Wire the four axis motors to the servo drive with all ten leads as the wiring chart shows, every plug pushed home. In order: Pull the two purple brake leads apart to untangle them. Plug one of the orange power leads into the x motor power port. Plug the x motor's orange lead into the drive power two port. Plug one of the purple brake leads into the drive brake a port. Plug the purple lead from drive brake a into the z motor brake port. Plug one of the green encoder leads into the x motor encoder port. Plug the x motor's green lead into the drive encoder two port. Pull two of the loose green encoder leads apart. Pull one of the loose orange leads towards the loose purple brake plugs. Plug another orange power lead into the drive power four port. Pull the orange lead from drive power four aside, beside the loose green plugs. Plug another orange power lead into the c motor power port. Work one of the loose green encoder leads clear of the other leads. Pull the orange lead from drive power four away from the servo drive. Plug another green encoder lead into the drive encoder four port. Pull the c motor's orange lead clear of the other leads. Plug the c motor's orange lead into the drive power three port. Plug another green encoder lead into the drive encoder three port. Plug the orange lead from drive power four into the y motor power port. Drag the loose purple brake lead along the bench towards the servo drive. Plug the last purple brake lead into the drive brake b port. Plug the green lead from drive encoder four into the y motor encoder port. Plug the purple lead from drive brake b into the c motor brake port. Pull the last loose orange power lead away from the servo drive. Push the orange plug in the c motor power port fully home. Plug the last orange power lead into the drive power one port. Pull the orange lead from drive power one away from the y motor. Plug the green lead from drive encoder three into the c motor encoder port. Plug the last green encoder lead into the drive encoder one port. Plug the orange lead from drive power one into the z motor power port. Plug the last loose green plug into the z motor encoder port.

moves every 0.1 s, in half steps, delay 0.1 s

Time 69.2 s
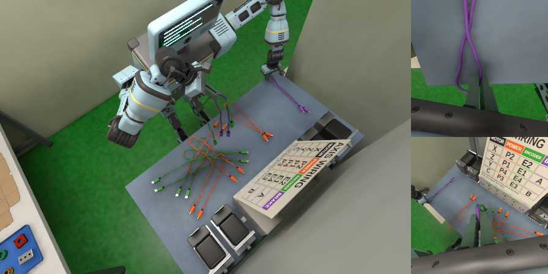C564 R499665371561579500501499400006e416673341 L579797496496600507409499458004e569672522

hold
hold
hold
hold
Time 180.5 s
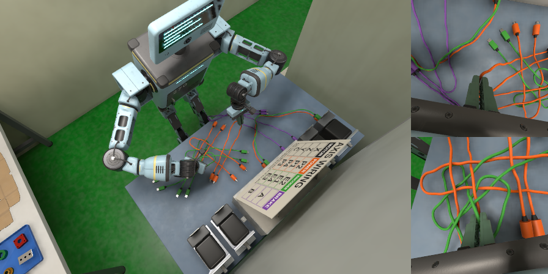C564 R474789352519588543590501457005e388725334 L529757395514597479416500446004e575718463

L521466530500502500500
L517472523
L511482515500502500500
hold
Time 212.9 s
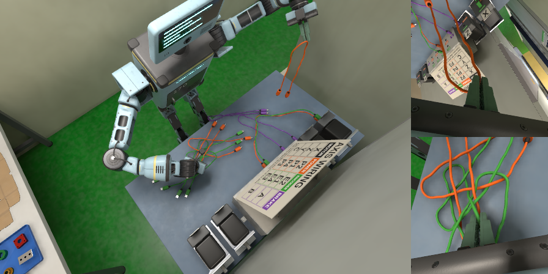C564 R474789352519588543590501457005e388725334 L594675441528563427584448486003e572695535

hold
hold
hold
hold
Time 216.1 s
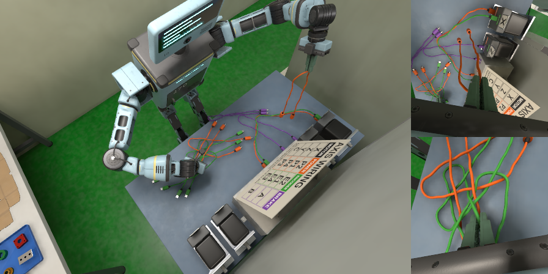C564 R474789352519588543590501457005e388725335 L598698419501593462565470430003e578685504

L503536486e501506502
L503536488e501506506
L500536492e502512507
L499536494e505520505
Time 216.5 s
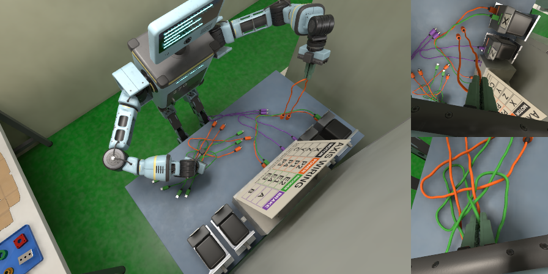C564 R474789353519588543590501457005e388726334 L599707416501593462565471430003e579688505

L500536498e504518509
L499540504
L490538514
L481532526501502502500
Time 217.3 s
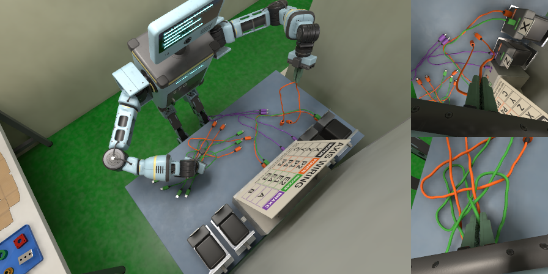C564 R474789352519588543590501457005e388726334 L589721428498593463564473428003e578697520

L451528564506504508500
L454534563506506508500
L457544559508508510500
L457550557509510513500
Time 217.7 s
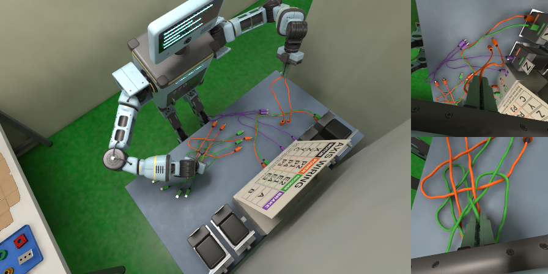C564 R474789352519588543590501457005e388726334 L580727440493594467563478425003e575701529

L457552557509510513500
L458552555509510513500
L460554554509510513500
L463556551511510515500
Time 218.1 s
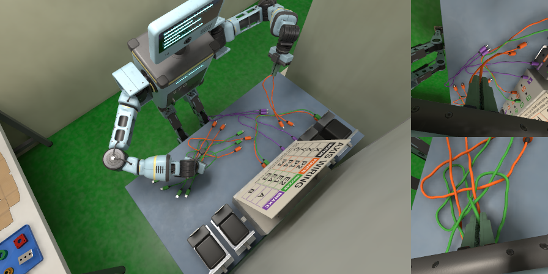C564 R474789352519588543590501457005e388726334 L570740454480595475558491419003e569707542

L466562547511512515500
L469568542513514514500
L470570540513514514500
L470572538513512514500
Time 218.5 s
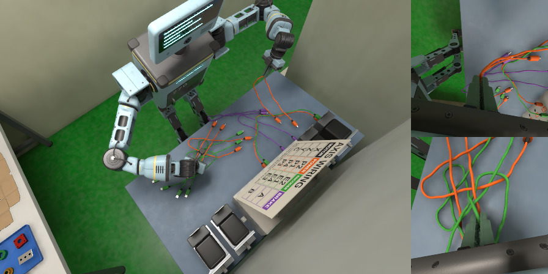C564 R474789352519588543590501457005e388725334 L562754464468594486550505413003e566710547

L472570538511512513500
L474572537511514513500
L477574534511514513500
L481576528512512511500
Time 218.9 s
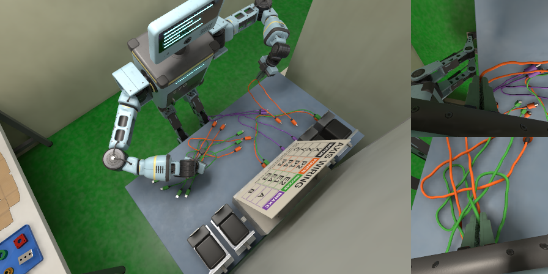C564 R474789352519588543590501457005e388725334 L557770472457590498540517410003e565711548

L484578525512512509500
L486578521510512509500
L489576518508508508500
L492572515505506505500
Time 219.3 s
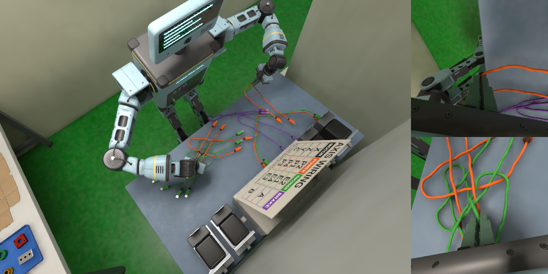C564 R474789352519588543590501457005e388725334 L553787477451587509531527409003e568713543

L494554507e515506481
L497534503e510500486
L502516500500500498500
hold
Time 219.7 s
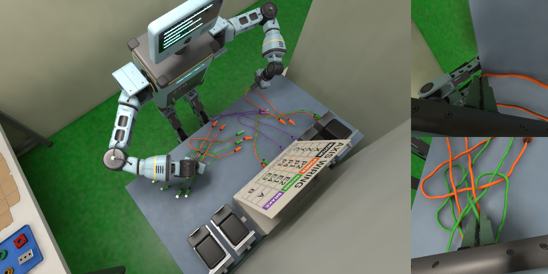C564 R474789352519588543590501457005e388725334 L552796478450586511529528408003e570714541

hold
L500500500
L500500500500500500529
hold
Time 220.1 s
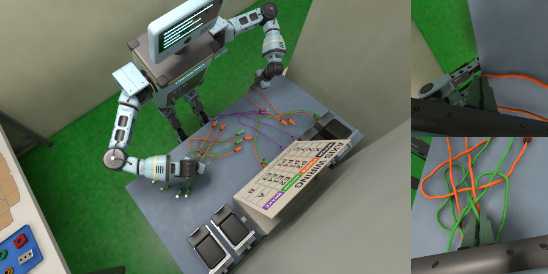C564 R474789352519588543590501457005e388726334 L553796478451586511529528408013e570714540

hold
hold
hold
hold
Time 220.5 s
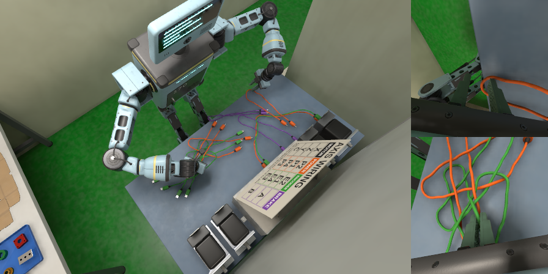C564 R474789353519588543590501457005e388725334 L553795478450586511529528408032e570714541

L500502498
L500496498
L501484496499504496500
L500458490498514491500
L500436482497522487500
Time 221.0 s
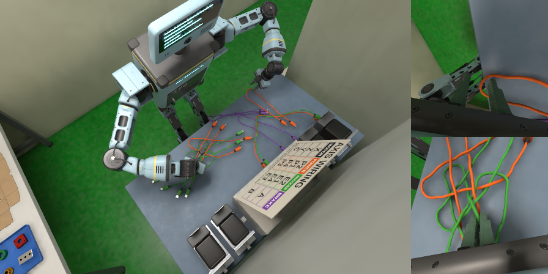C564 R474789352519588543590501457005e388726334 L553791477454588513525527407032e570713541

L498432467494530482500
L493440453491538479500
L490454440491546479500
L487466429488550481500
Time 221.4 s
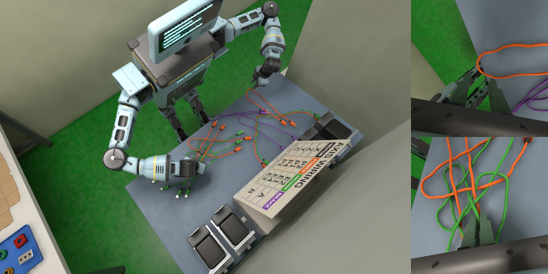C564 R474789352519588543590501457005e388725334 L552779469469594517506519402032e572711537

L484472424486550482500
L484472424483550484500
L484472424483552486500
L482472423481552487483
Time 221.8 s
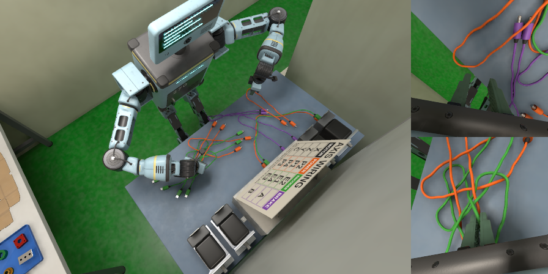C564 R474789352519588543590501457005e388725334 L548772450491599513465509407032e580707515

L478474421480552489500e511478429
L473476417480552489500e507480421
L464484411480554489500e503484412
L455494407482556489500e497486403
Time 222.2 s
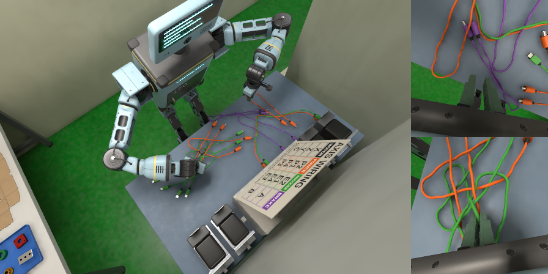C564 R474789352519588543590501457005e388725334 L543767435501600502435502424015e582704502

L448498403484556490500
L442502399484556490500
L440506401483556492500
L439504398481556493500e475504409
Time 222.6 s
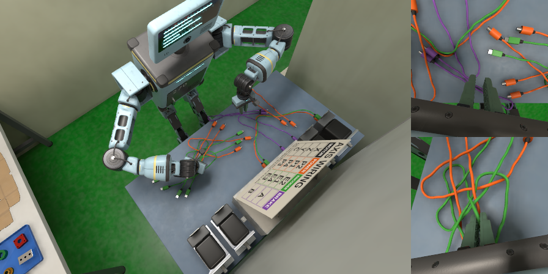C564 R474789352519588543590501457005e388725335 L530767410506599486407501463015e579703474

L439504398480556497500e474504422
L438504400480554499500e469508426
L436502400480554499500
L438506402481554502500
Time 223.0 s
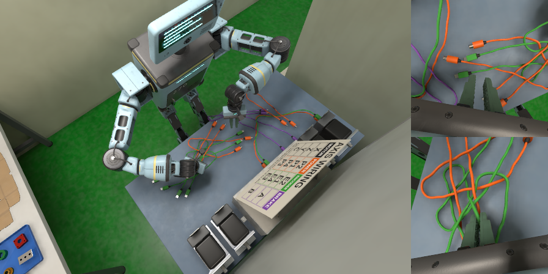C564 R474789352519588543590501457005e388725334 L518768391500596472400500499015e574703461

L440512409483548504500
L444520418484542504500e467526449
L448528425487538503500
L451532432489532503500
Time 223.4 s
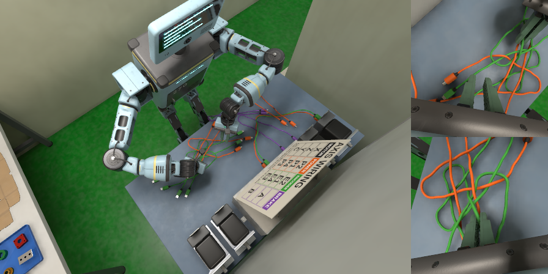C564 R474789352519588543590501457005e388726334 L503772370485592463407500537015e565710445

L454532437490530506500
L459530442492526506500
L469524457495520503500
L480516472498512501500
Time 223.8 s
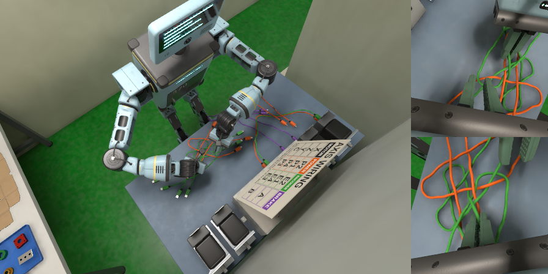C564 R474789352519588543590501457005e388726334 L493778358475589462417500555015e557717437

L493508486498506501500
hold
hold
hold
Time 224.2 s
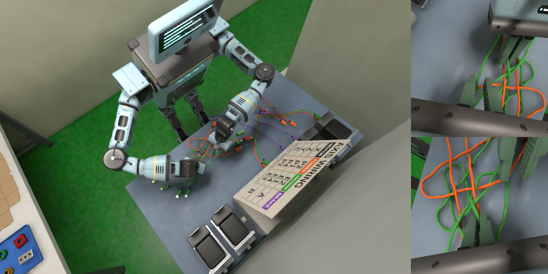C564 R474789352519588543590501457005e388726334 L493779356473589462418500558015e556719436

L498504500e498496500
L499510498e497500497
L496518493500504500500e493508496
L494526490e489516493
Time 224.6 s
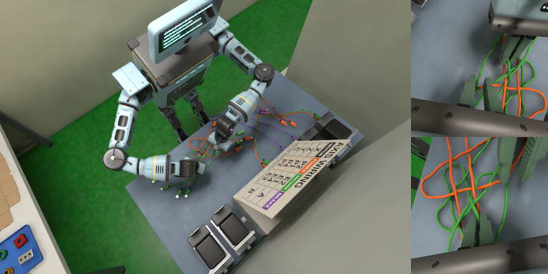C564 R474789353519588543590501457005e388725334 L492782355473589463419500558015e555719435

L494526490500504500500e489516493
L496532493500506500500e491520496
L496530493e491518496
L495530495e491518496
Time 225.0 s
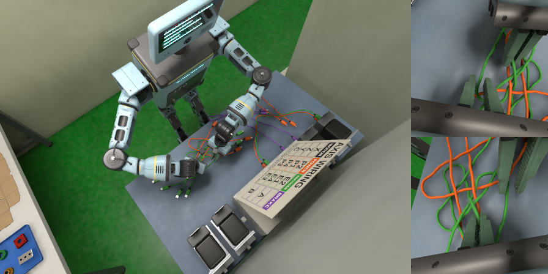C564 R474789352519588543590501457005e388725334 L491787353472589463421500561015e553722434

L497530497e492518498
L499522498e494512499
L500514498
L500508500
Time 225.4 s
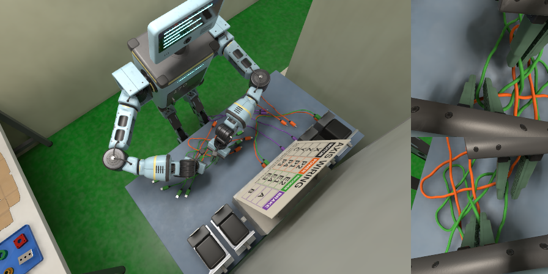C564 R474789352519588543590501457005e388725334 L490792353472589463421500561015e551726433

hold
hold
L500500500500502500484
hold
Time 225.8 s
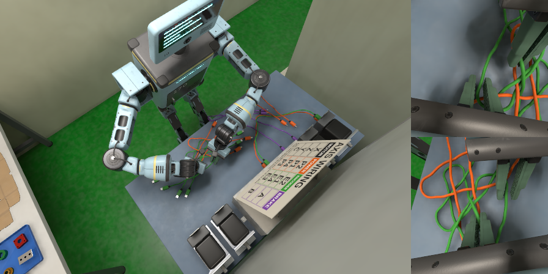C564 R474789352519588543590501457005e388725334 L490793353471589463421500561015e551726433

hold
hold
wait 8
L503494503
L509486504
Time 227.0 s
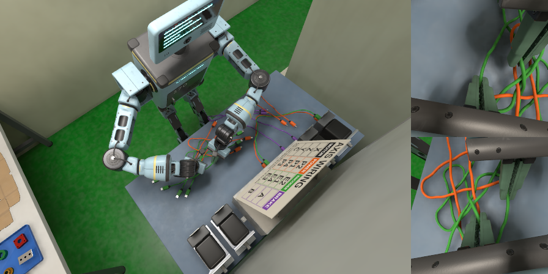C564 R474789352519588543590501457005e388725334 L490793353471589464421500562004e551726433

L518474509
L524466512
L526460513
L529458515
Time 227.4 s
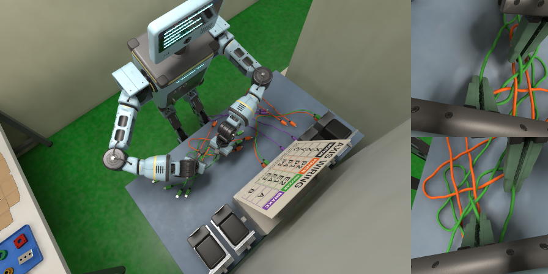C564 R474789353519588543590501457005e388725334 L494788354471588463421500562004e554724436

L531460516
L533462516e527472523
L535464519
L536464519
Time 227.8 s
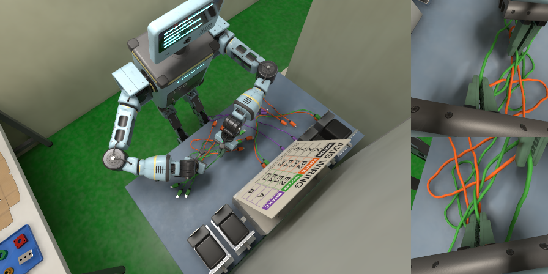C564 R474789353520588543590501457005e388725334 L500779358471588463421500562004e560718440

L538464520
L538466520
L537466517
L535466519
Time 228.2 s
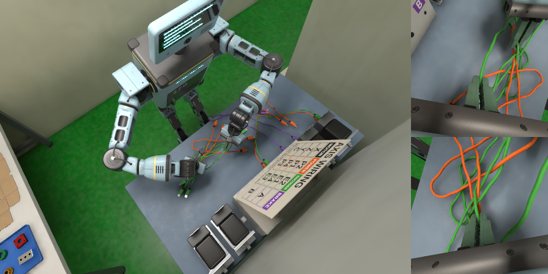C564 R474789352520588543590501457005e388726334 L509771363471588463421500562004e567714448

L536466519
L536464519e519478531
L536466519e518478529
L535468517e516482527
